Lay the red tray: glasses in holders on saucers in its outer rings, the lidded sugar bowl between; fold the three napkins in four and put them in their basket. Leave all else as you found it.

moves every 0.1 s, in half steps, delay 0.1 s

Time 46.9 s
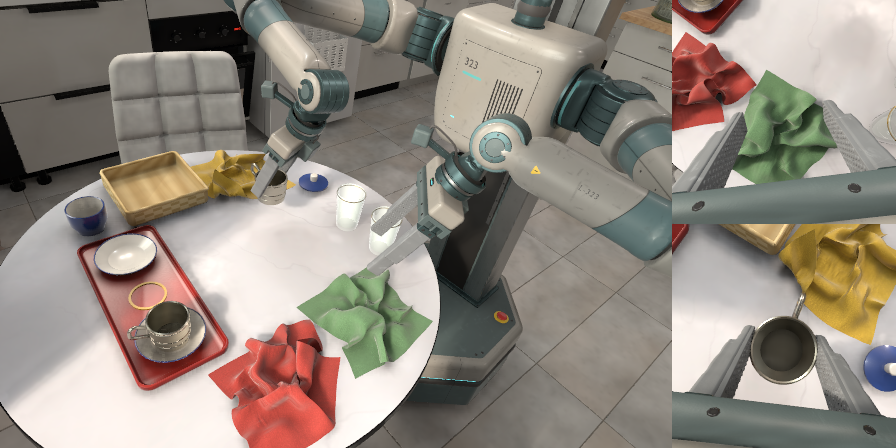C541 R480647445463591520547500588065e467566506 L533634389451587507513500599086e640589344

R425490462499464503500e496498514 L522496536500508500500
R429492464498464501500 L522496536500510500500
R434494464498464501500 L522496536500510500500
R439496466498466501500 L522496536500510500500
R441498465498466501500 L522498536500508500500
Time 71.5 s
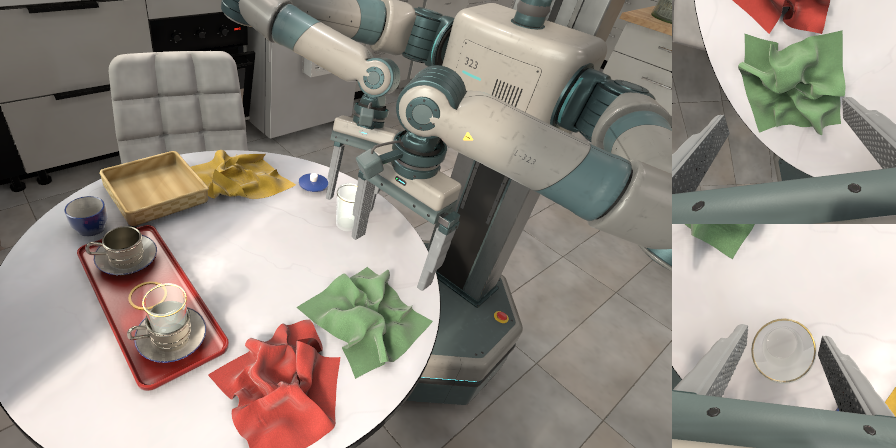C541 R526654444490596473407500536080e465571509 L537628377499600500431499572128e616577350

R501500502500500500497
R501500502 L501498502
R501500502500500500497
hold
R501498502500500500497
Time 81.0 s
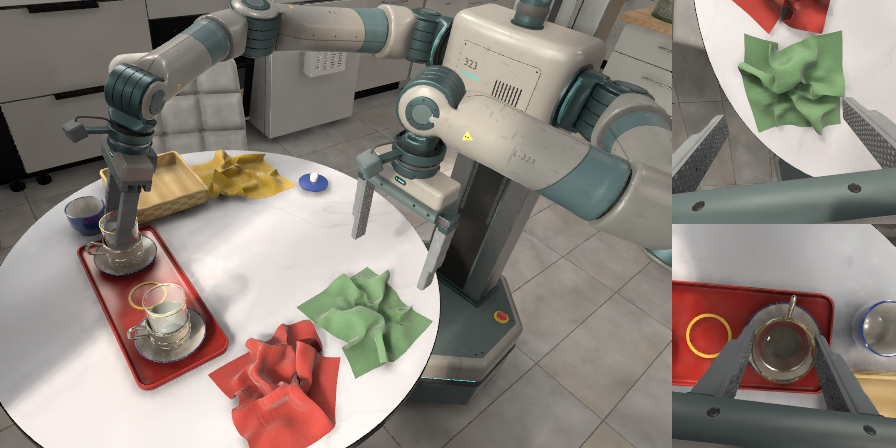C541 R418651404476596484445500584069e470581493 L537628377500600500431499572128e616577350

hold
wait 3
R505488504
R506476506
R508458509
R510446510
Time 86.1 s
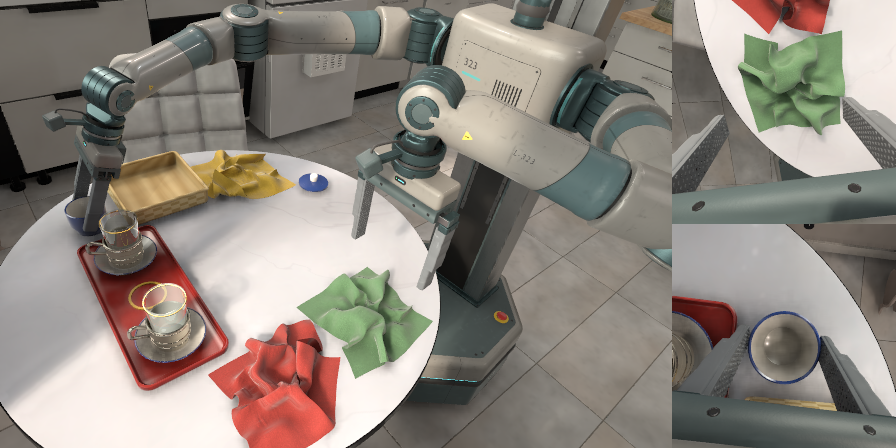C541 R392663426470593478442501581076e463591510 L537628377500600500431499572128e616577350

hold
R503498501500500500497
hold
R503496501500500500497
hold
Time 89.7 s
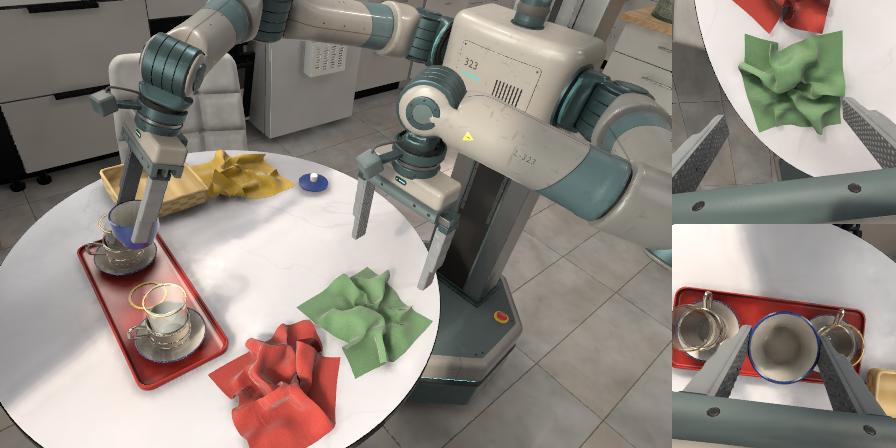C541 R433633388470593478442500581071e475572485 L537628377499600500431499572128e616577350

R505578484
R501578493498500501500
R499572498
R500558500
R500542500
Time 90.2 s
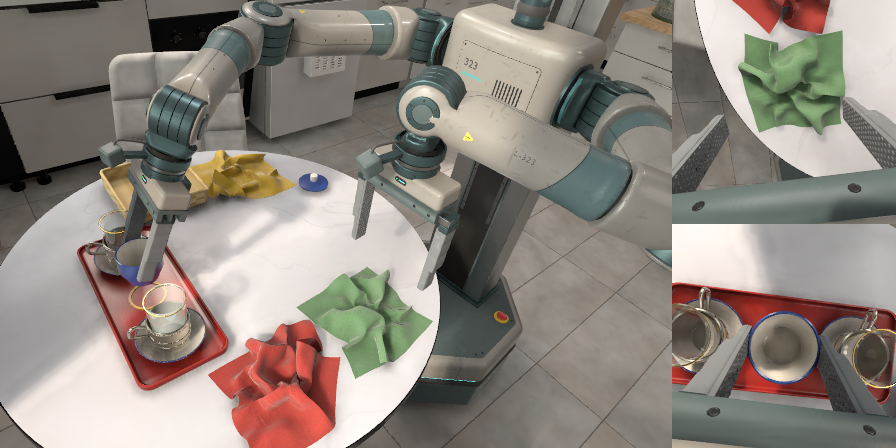C541 R434650383470593478442500581071e476581481 L537628377499600500431499572128e616577350

R501524502
hold
hold
hold
hold
hold
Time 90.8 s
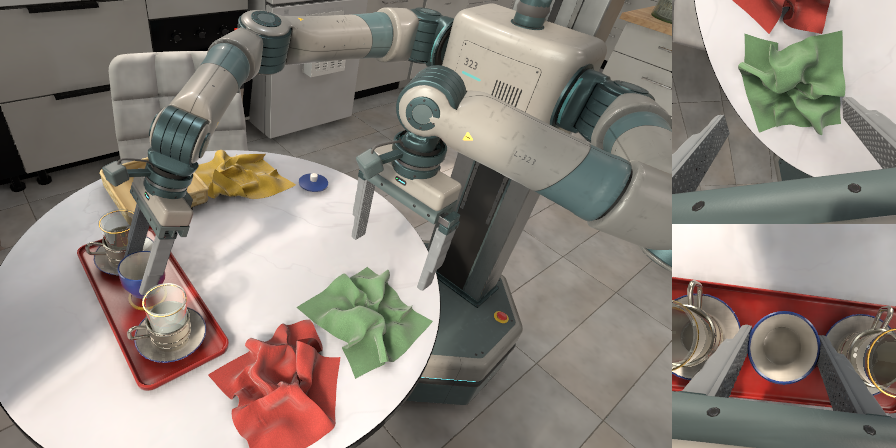C541 R434656383470593478442500581071e476585481 L537628377499600500431499572128e616577350

hold
hold
R500498504
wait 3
R503496501
hold
R503500501
R503506501
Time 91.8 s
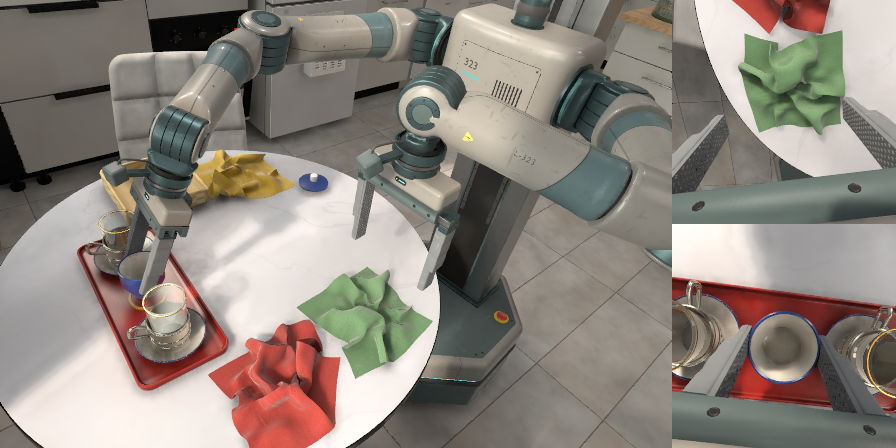C541 R434656383470593478442500581071e476585481 L537628377499600500431499572128e616577350

R503510501
R503512501
R502510503
R502510503
R502510503
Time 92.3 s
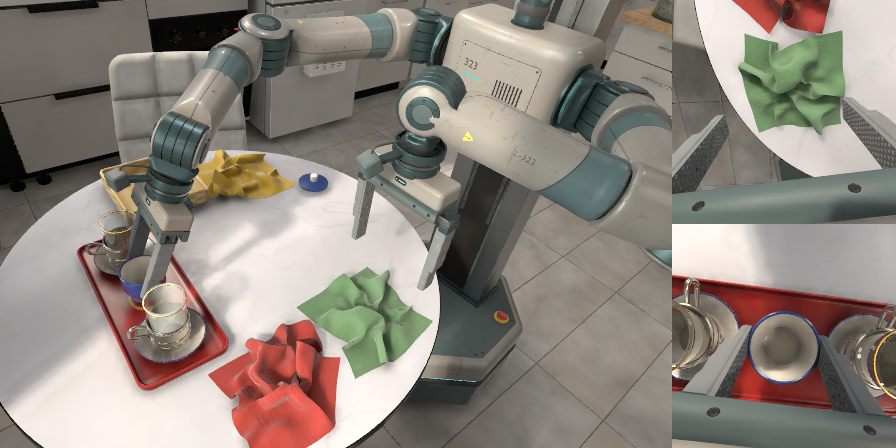C541 R434658383470593478442500581071e476586481 L537628377499600500431499572128e616577350

R501512502
R501512502
R501510502
R501510502
R502508503
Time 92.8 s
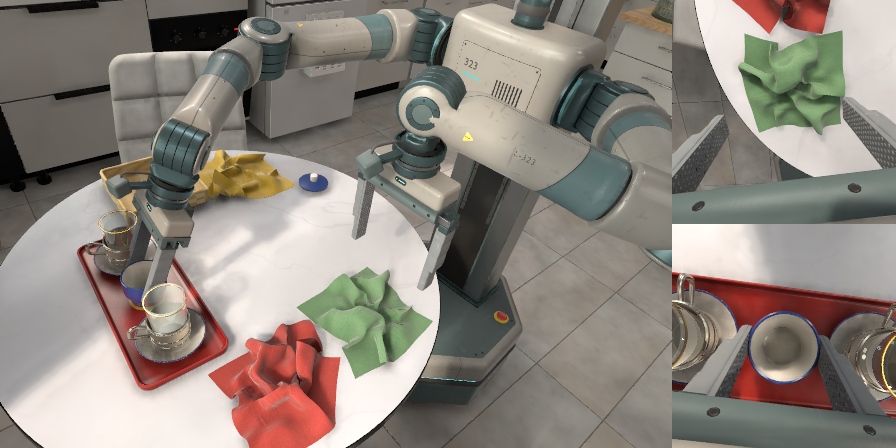C541 R434661383470593478442500581071e476588480 L537628377499600500431499572128e616577350

R502506503
R502496503
hold
hold
hold
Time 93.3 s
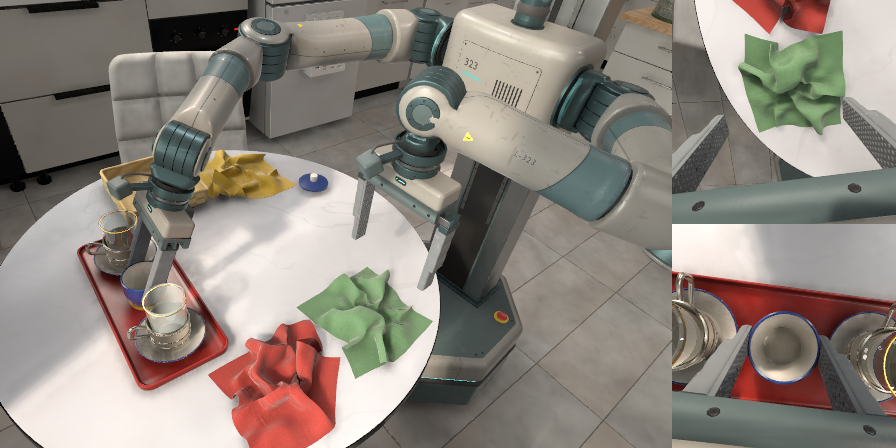C541 R434662383469593478442500581071e476588480 L537628377499600500431499572128e616577350

hold
hold
R501498502500500500511
hold
hold
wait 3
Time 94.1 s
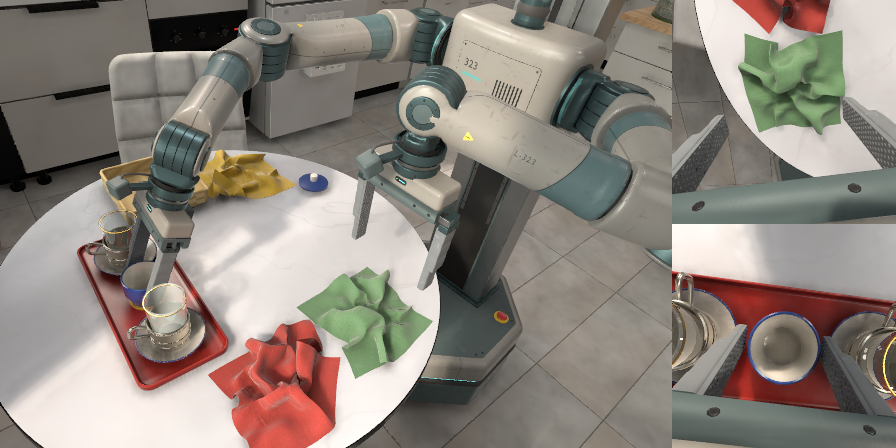C541 R434662383470593478442500581082e476588480 L537628377499600500431499572128e616577350

R507484505
R512466509
R521444516500502500500
R528430525500504500497
R542430541500508500500
R552434556501514497497
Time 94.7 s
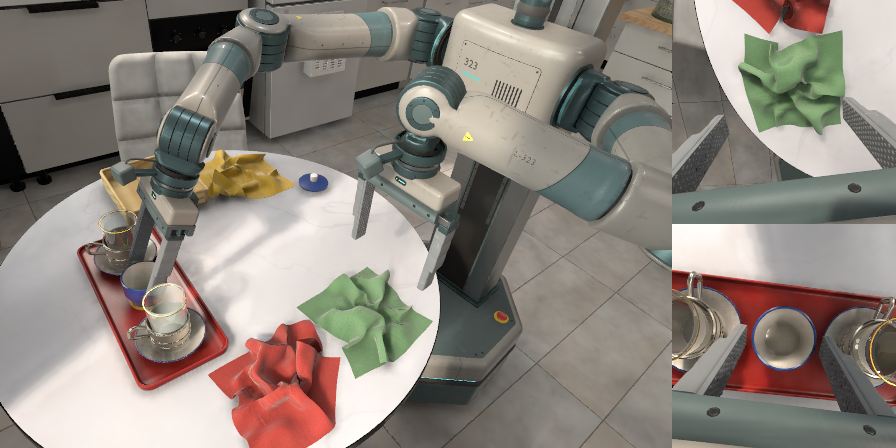C541 R436655385469593478442500582079e475583484 L537628377499600500431499572128e616577350

R561446571501522497500
R568458583502528496497
R572470590502530496500
R575480596502532496497
R574492598502532496500
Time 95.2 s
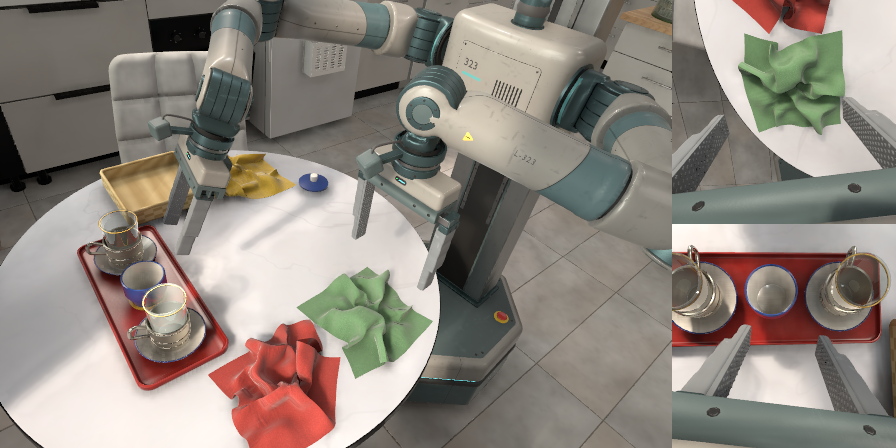C541 R448644399467593483455500589073e470573496 L537628377499600500431499572128e616577350

R574498598501534497497
R574506598501534497500
R576508597501534497497e491486537
R576508597502534496500
R576506597502534496497
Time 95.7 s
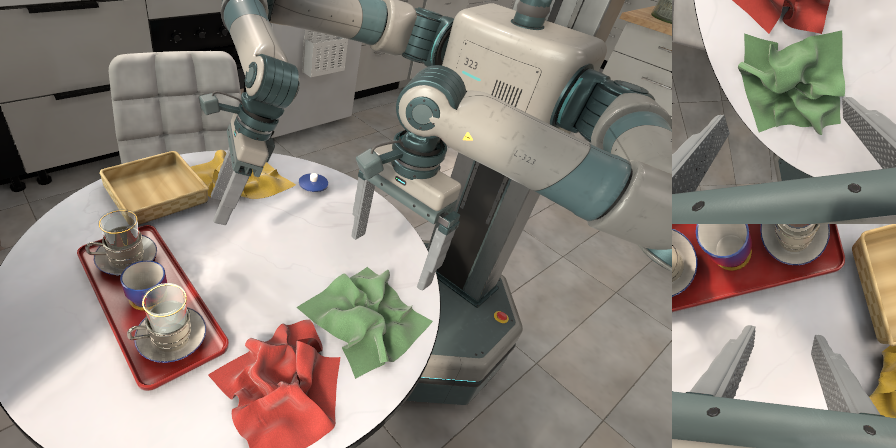C541 R463643419465593491477501597064e466569507 L537628377499600500431499572128e616577350

R577508599503534498500
R575508600502536499497
R577508599502536499500
R577508599501534497497e497496523
R577508599501534497500e497494523
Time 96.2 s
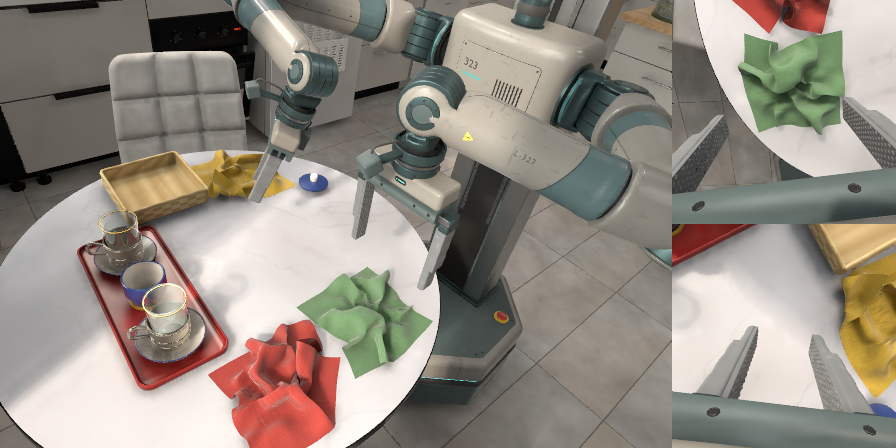C541 R479645440464593500502501600058e465567514 L537628377499600500431499572128e616577350

R577508599502534496497e498496517
R576510597502534496500e497498515
R576510597503534498497
R573518597502534499500
R569524594502530499497
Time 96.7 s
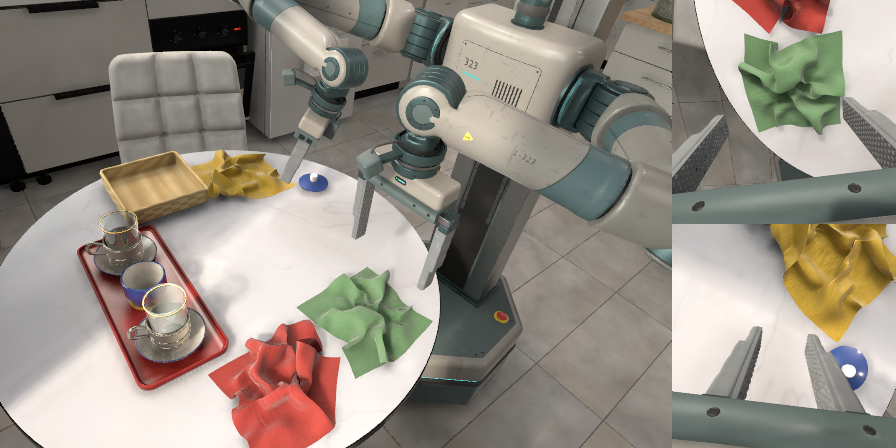C541 R494647460466594508526501597049e464566519 L537628377499600500431499572128e616577350

R561534587502526499500
R552540579501520497500
R539540565501516497500e494528506
R528532549502512499500
R517520530
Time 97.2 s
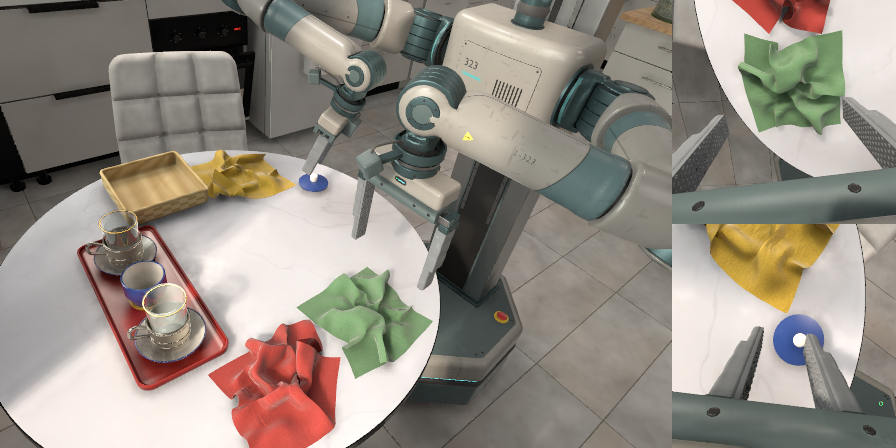C541 R505654477469594514542501591046e463570520 L537628377499600500431499572128e616578350

hold
hold
hold
hold
R501502502500500500497
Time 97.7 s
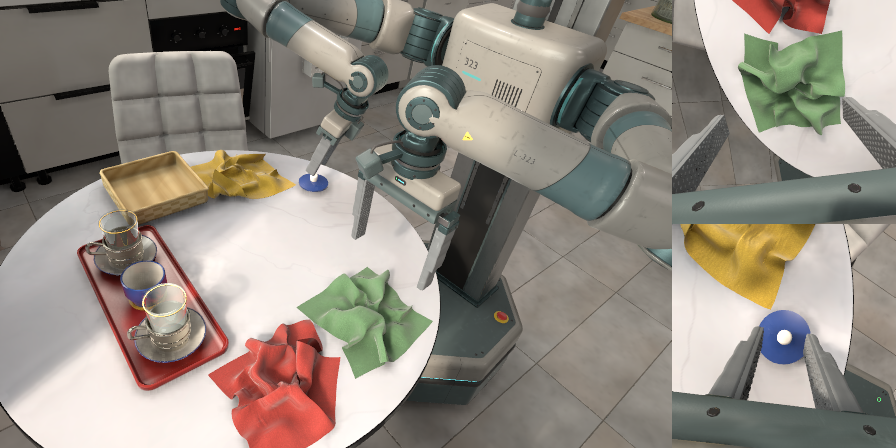C541 R507656481469594516545500589046e463571519 L537628377499600500431499572128e616577350

R501506502
R499512503499500498497
R498518504
R497524506500500500497
R497526506
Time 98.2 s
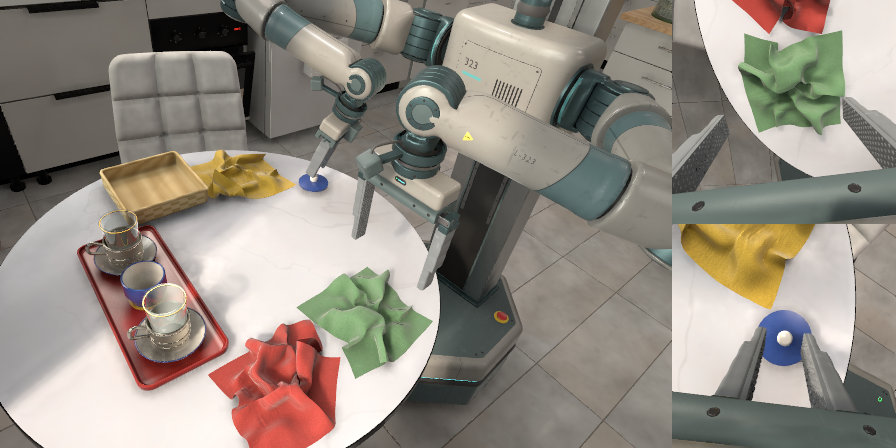C541 R507659481470594515545500589037e462573520 L537628377499600500431499572128e616577350

R498526505500498500500
R500524504
R500520504
R502516503
hold
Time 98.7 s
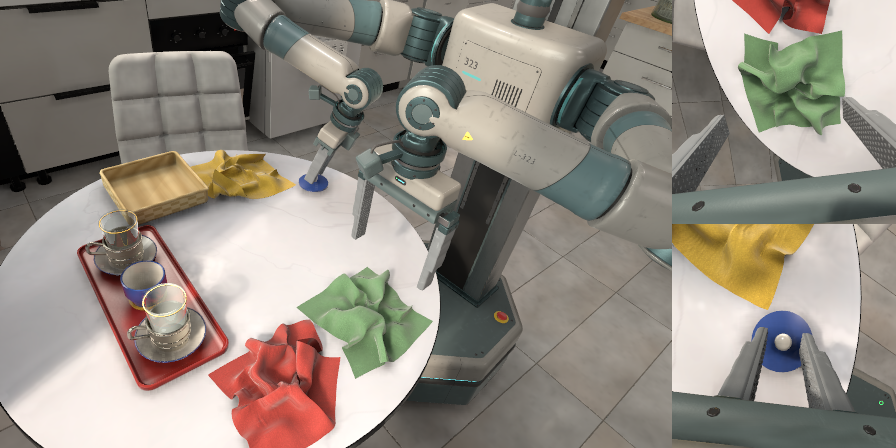C541 R506664482470594515544500590037e461578521 L537628377499600500431499572128e616577350

hold
hold
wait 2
R501498502500500500497
hold
R500498500500500500497
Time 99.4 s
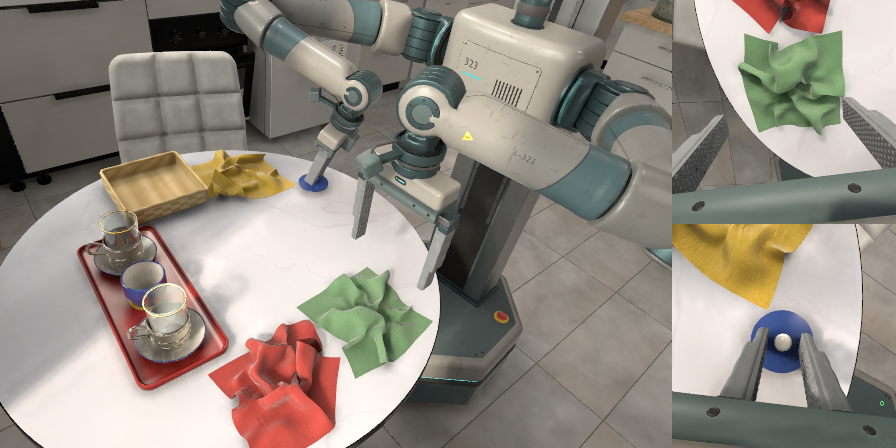C541 R506665482470594515544500590034e461579521 L537628377499600500431499572128e616577350

hold
R502498499500500500497
hold
R503498501498500501497
hold
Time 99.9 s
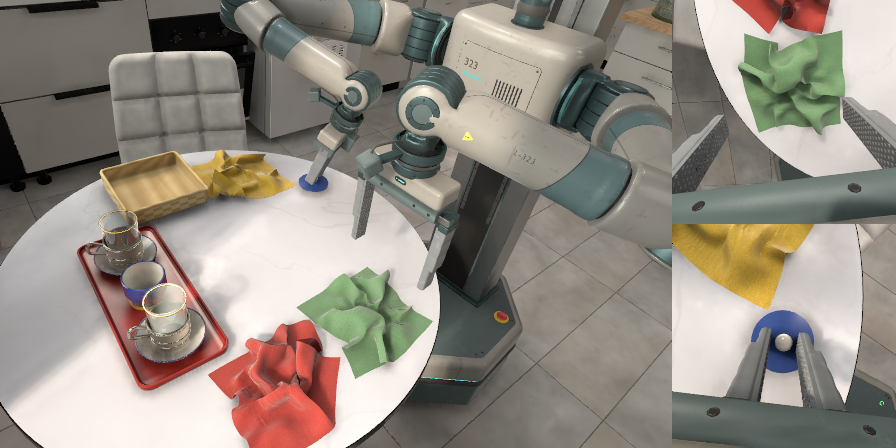C541 R506665482470594515544500590026e461579521 L537628377499600500431499572128e616577350

R501500502500500500497
hold
R501500502500500500497
hold
R501498502500500500497
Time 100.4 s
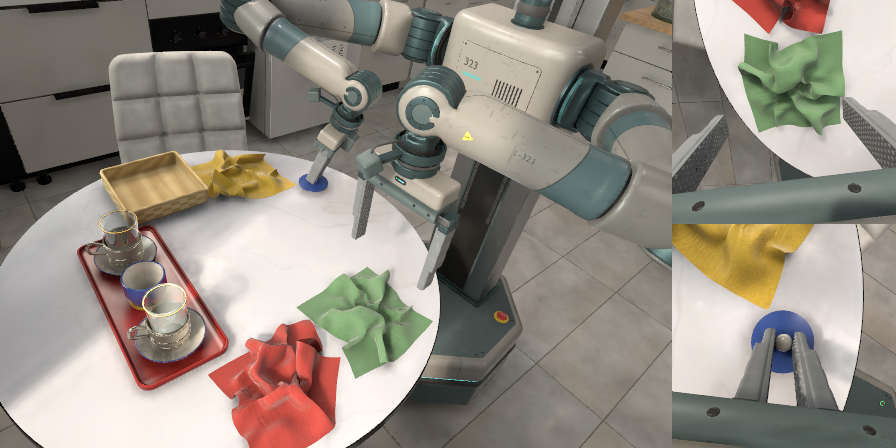C541 R506665482470594515544500590020e461579521 L537628377499600500431499572128e616577350

hold
R503498501500500500497
hold
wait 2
R498486497
R492474491
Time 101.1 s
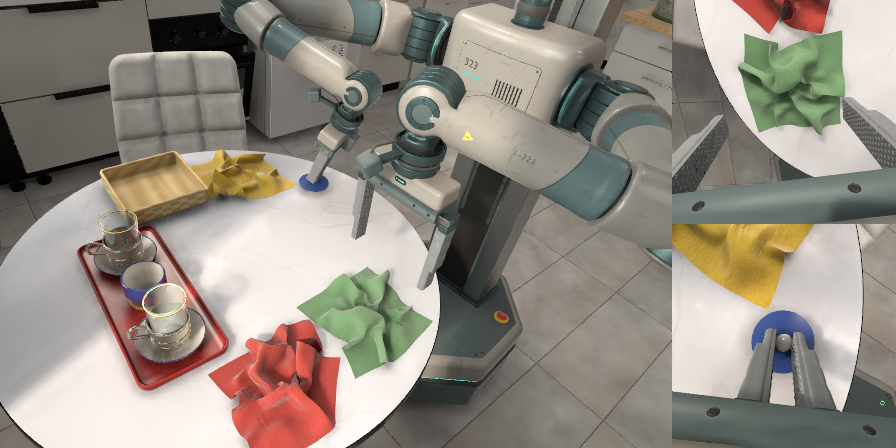C541 R506665482470594515544500590018e461579521 L537628377499600500431499572128e616577350

R485456481e506462506
R479444471
R470438459500494500500
R463440447500490500500
R455450436501482502500
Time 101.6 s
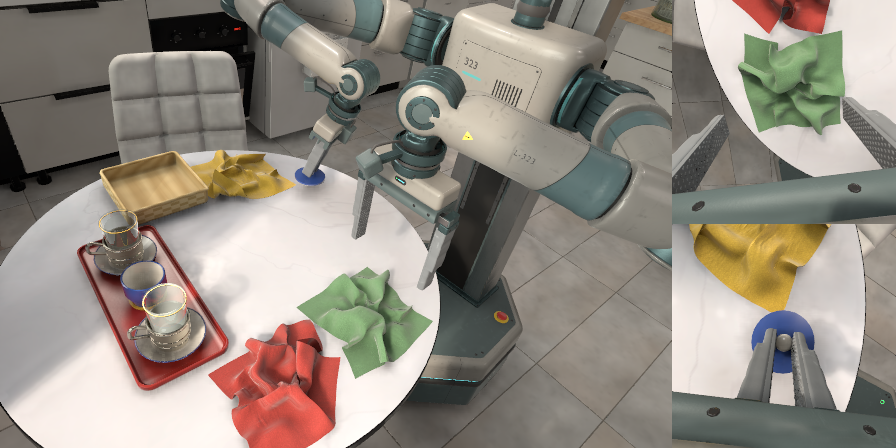C541 R503657477470594515544500590018e462572522 L537628377499600500431499572128e616577350

R447462427499476503500
R444470421499472503500e505486488
R442474418498470501500e505488488
R442476418498470501500e506490485
R442476418500470500500e503496485
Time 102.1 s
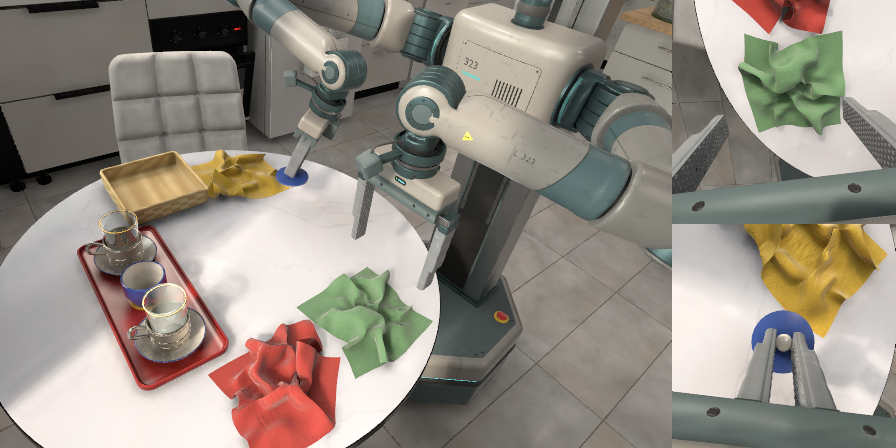C541 R492649462468594510528500596018e463567521 L537628377500600500431499572128e616577350

R444476417500470500500e504496479
R443476415498470501500e505498476
R441478416498468501500e505498476
R442478418498468501500
R440478419499470503500
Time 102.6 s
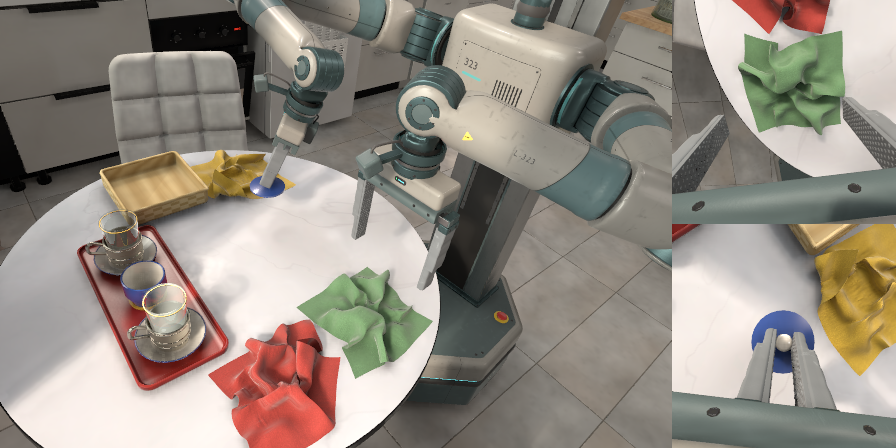C541 R480645444467594503507499600018e464566517 L537628377499600500431499572128e616578350

R442482418499470503500
R440484419498470501500
R439488420498470501500
R439488420498472501500
R439488420498472501500
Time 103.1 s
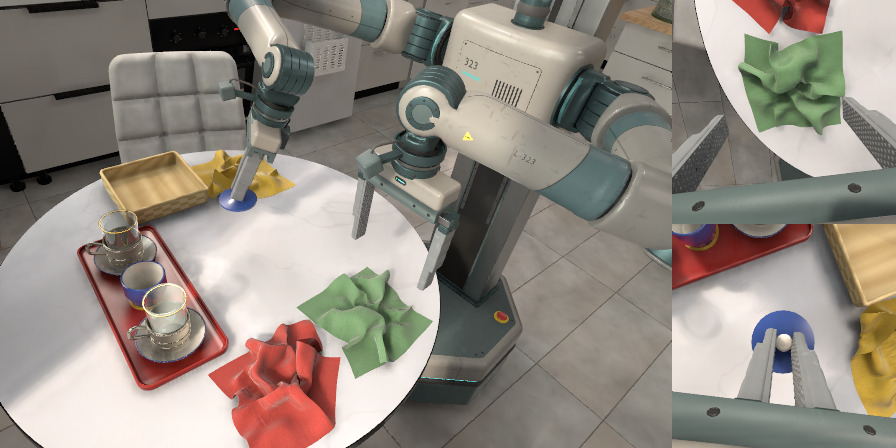C541 R467641427467594496485499599018e466567511 L537628377499600500431499572128e616577350

R440488419498472501500
R440490419498470501500
R439490420498470501500
R439490420499472503500
R439488420499472503500
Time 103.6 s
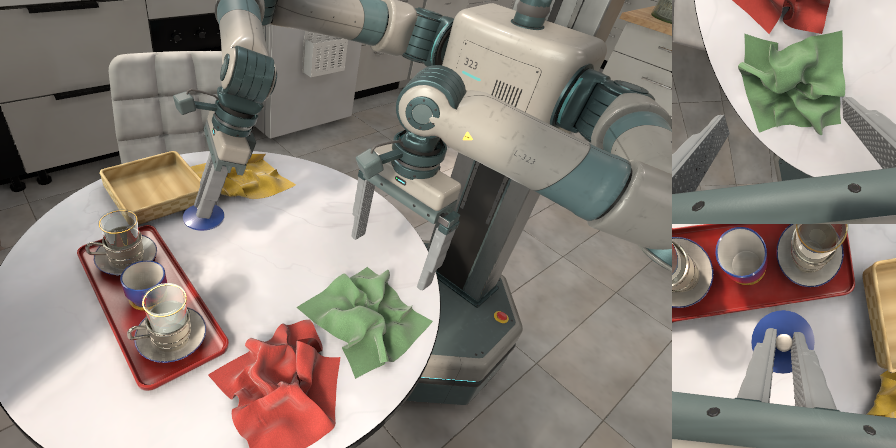C541 R455639409469594489465499594018e468570502 L537628377499600500431499572128e616577350

R440490419498472501500
R441494421498472501500
R444502426498474501500
R451516438498482501500
R459532452499488503500
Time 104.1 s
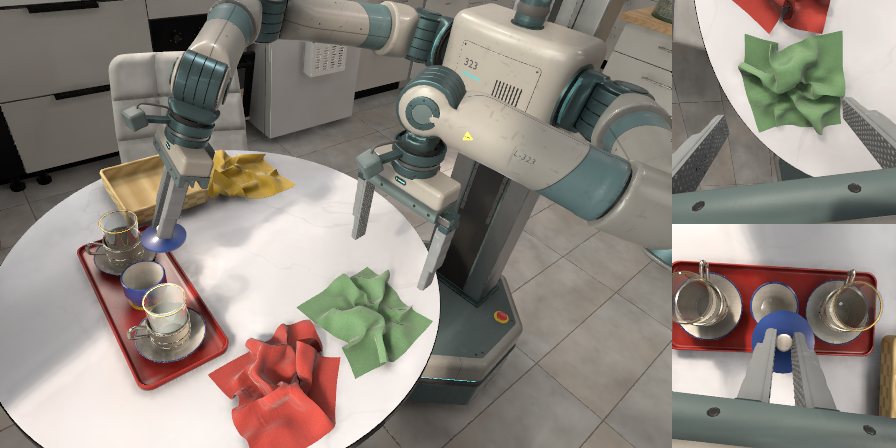C541 R442638392472594483447499585018e473573489 L537628377499600500431499572128e616577350

R467536466
R478534478
R489520488
R496510498498500501500
hold
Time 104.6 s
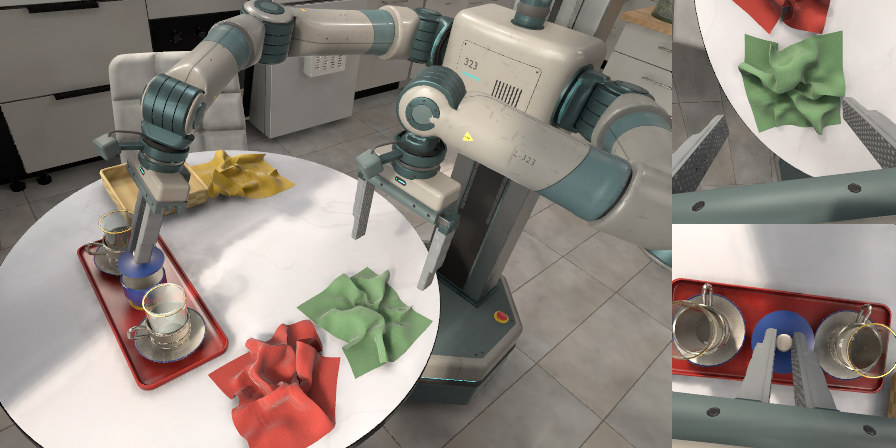C541 R435645384472594481442499582018e477579480 L537628377499600500431499572128e616577350

hold
R501498502
hold
R501500502
R503502501
R503506501
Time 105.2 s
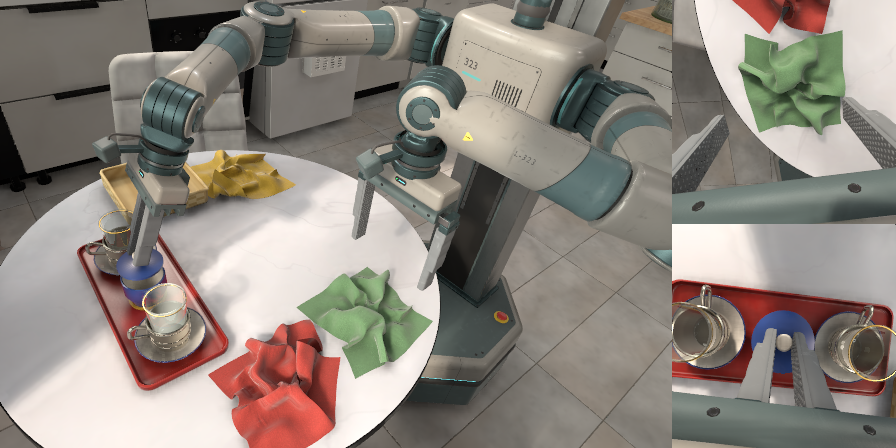C541 R435646384472594481442499582018e477580480 L537628377499600500431499572128e616577350

R503508501
R503508501
R503508501
R503508501
R501508502
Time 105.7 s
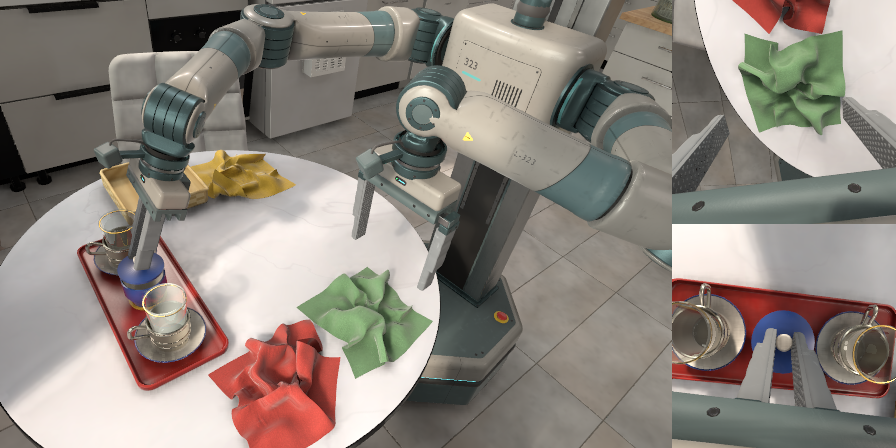C541 R435648384472594481442500582018e477581479 L537628377499600500431499572128e616577350

R501508502
R502508503
R502508503
R502510503
R502510503
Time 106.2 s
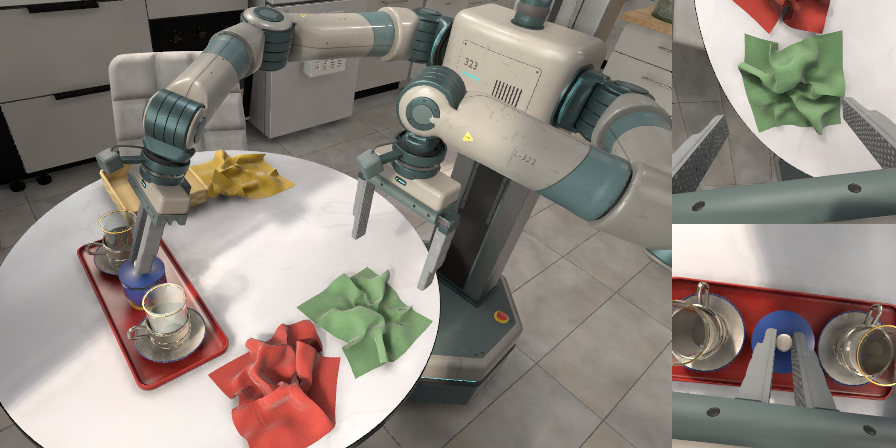C541 R435650384472594481442499582018e477582479 L537628377499600500431499572128e616577350

R501510502
R501508502
R501506502
R501504502
R502504503
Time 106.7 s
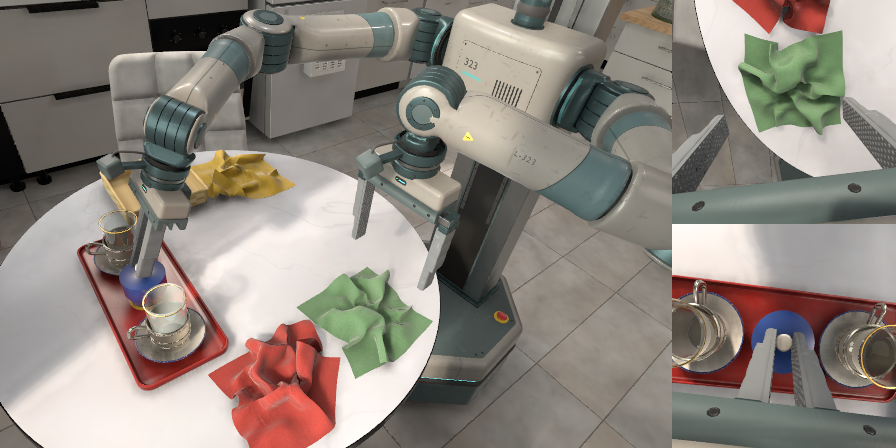C541 R435652384472594481442500582018e477583479 L537628377499600500431499572128e616577350

R501498502
hold
hold
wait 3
R502498503500500500518
hold
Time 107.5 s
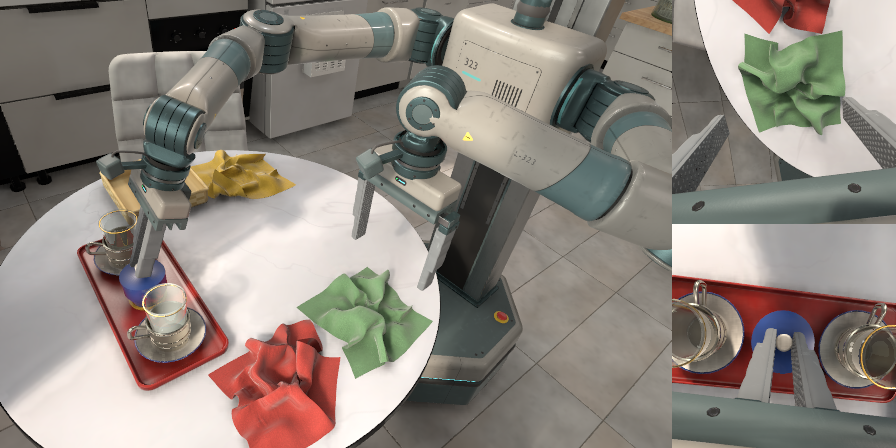C541 R435652384472594481442500582018e477584479 L537628377499600500431499572128e616577350

hold
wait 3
R507484505 L504500500500504500500
R512470509 L511502499500510500497
R522452515500502500500 L519504496500518500500
R533444522501506497500 L525506495500524500497
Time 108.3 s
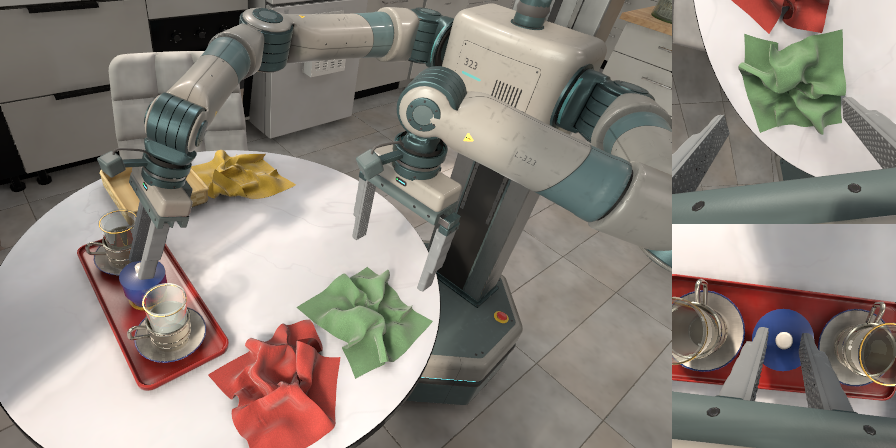C541 R436650384472594481442500582036e477582480 L538628377500600500433499574125e617578350

R551446533502516495500 L530508492500530500500
R566456543502524492500 L532508491500534500497
R580470549505530488500 L533508488500536500500
R585478553505534488500 L535510489498538501497
R590482553507538487500 L535510489498538501500
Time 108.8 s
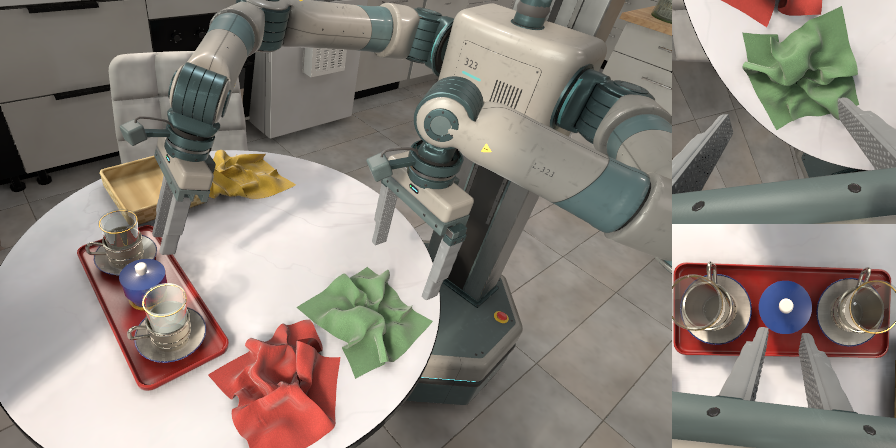C541 R446641391474595485452501588036e474575486 L543630375500600501450499587119e623580348

R591484552507538487500 L535510489500538500497
R590490546504538486500 L534510490499538498500
R589498535502538487500 L535510489499536498497
R587506524500540488500 L534510490499536498500
R588510517500540488500 L535510489500536500497
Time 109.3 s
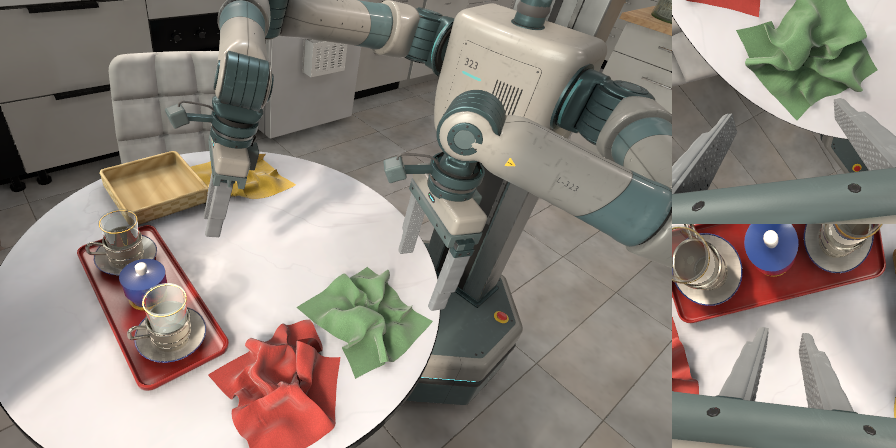C541 R464638400479598494477501597036e473571490 L551633372500600500476500597110e630583346

R588514513499540489500 L535510489500538500500
R587516511499540489500 L535510489500538500497
R586516509499540489500 L534510490500538500500
R586518509499538489500 L534510490500538500497e530506497
R586518509497538490500e510502481 L534510490500536500500
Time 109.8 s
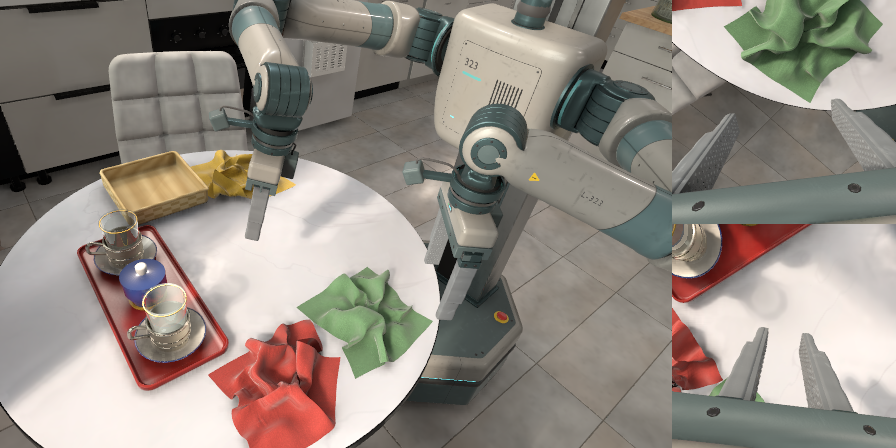C541 R482641403485599498507503600036e474571488 L558635370500600500503500600104e637585345

R586518509497538490500e510504481 L532510491499536498497
R586516509497540490500 L528514493500536500500
R586516509499540489500 L521516497500538500497
R586516509499540489500 L516520500500538500500
R586516509497538490500 L511522503498538501497
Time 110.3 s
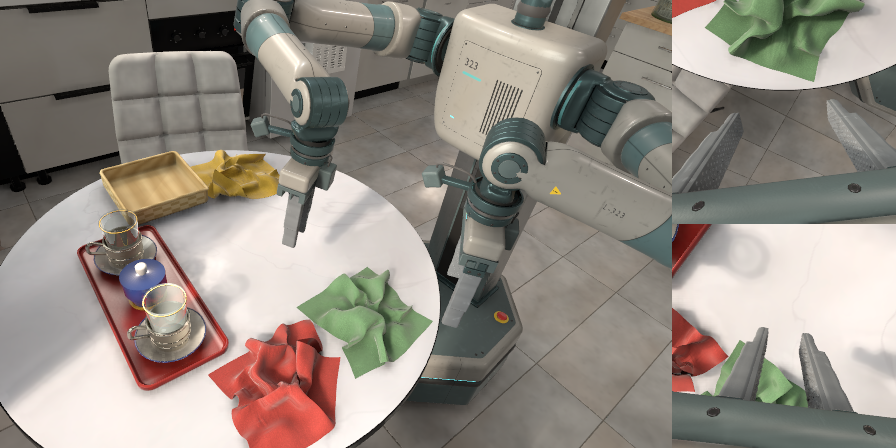C541 R500645405491600500535503594036e476572484 L564638368500600500529500596095e644587344

R586516509498538492500 L507524505498536501500
R586518509498538492500 L507526508500536500497
R585524507498536492500 L504526507499536498500
R584532506498534492500 L504526507499536498497
R580540503499528494500 L504524507500536500500
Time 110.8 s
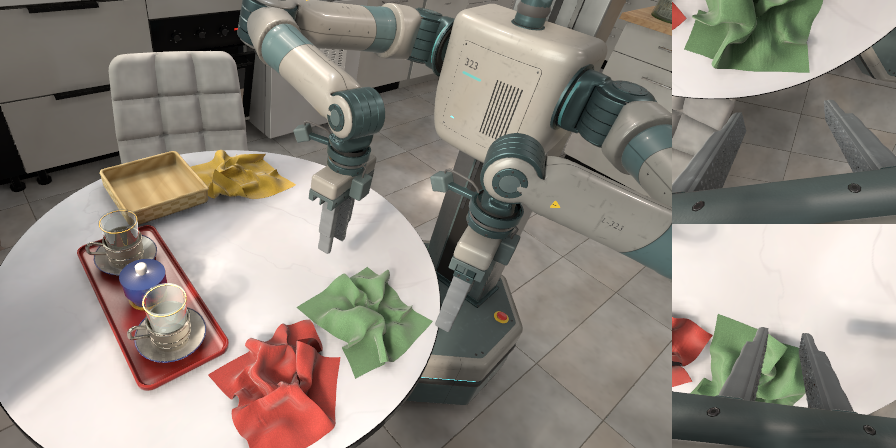C541 R518649406497600500559502581036e478574480 L566644368500600500554500584089e646590344

R571548504500522496500 L504522507500532500497
R558546501499516498500 L503518505500526500500
R544536500499512498500 L502512503500520500497
R526522501 L502506503
L502502503500506500497
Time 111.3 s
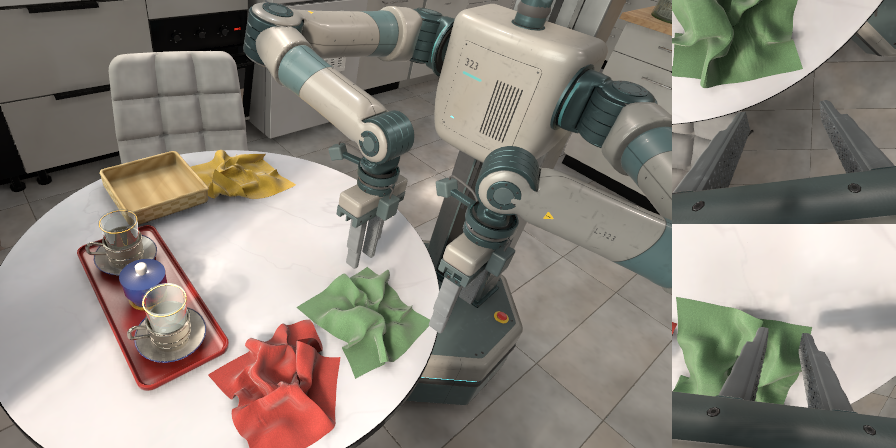C541 R532659406500600500571500570036e482579474 L566648369500600500571500570080e646593344

hold
R501498502 L499498503498500501497
hold
L501498502500500500497
L501498502500500500500
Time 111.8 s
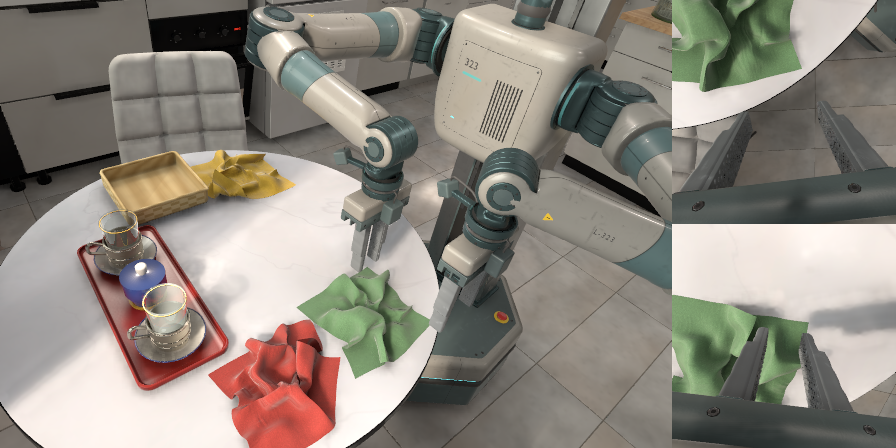C541 R534660406500600500572500569036e482580473 L566649369500600500573500569074e646594344

L501498502500500500497
hold
L500496504500500500497
hold
L499496503500500500497
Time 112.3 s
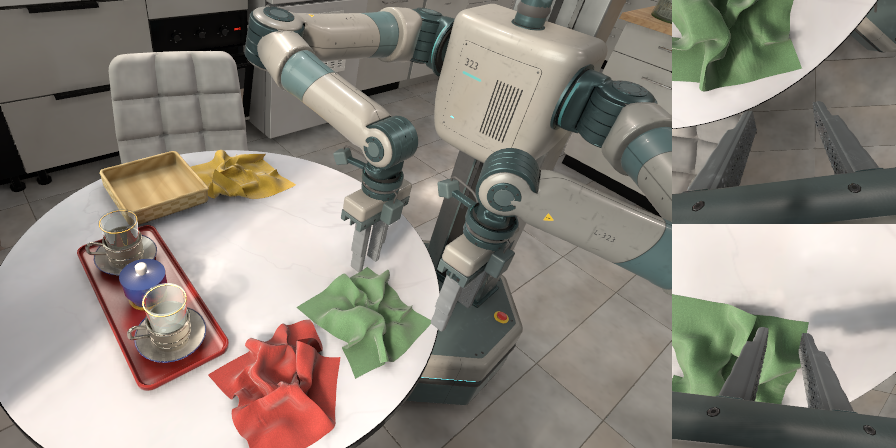C541 R534660406500600500572500569036e482580473 L566649369500600500573500568065e647594344

L501498502
L501498502500500500497
R501502502
R501506502 L499498503500500500497
R501514502
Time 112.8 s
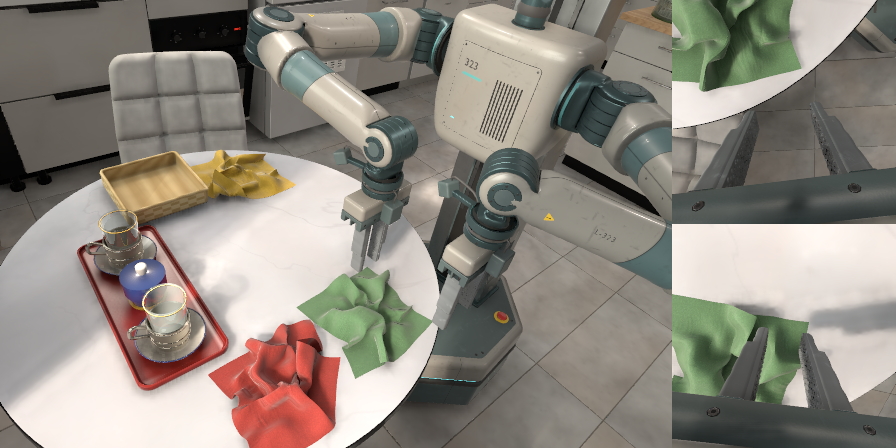C541 R534660406500600500572500569036e482580473 L567649369500600500573500568059e647594344

R499520503 L499498503500500500497
R499526503
R499528503501502502500 L501498502500500500497
R501528502
R500526500 L501498502500500500497
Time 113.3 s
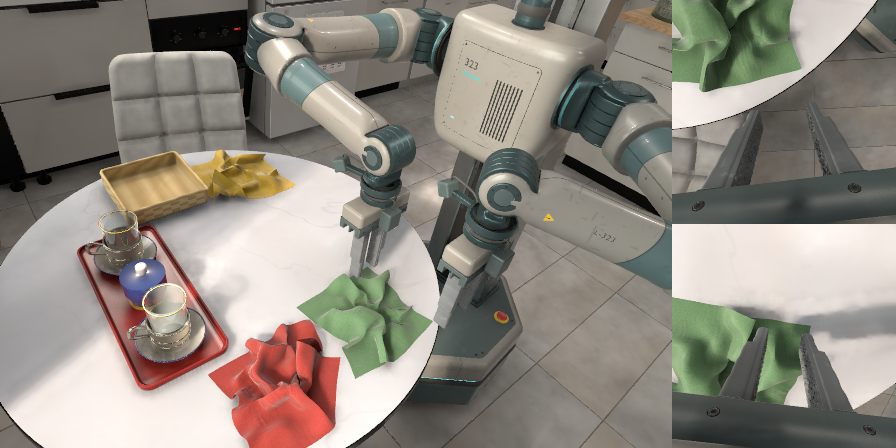C541 R534664406500600500572500569036e482583473 L566649369500600500573500568050e647594344

R500522500
R498516501 L500498504498500501497
hold
R501504502 L499498503500500500497
hold
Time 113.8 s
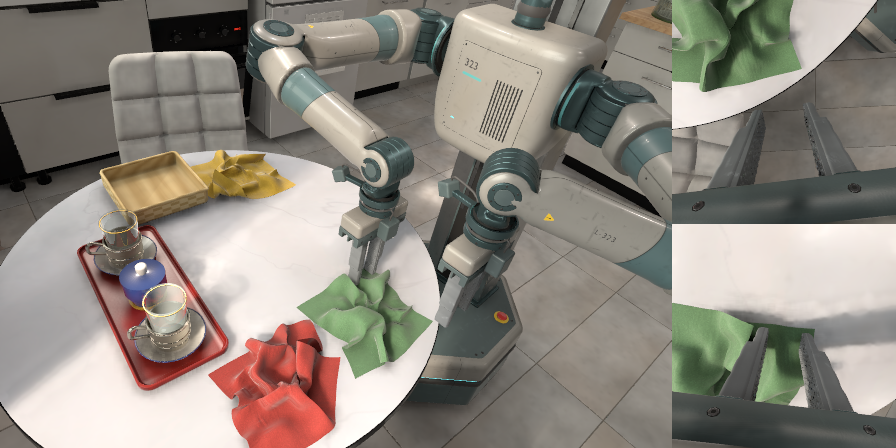C541 R533669406500600500573500568036e483586472 L566649369500600500573500568044e647594344

L501498502500500500497
hold
hold
hold
R499500503
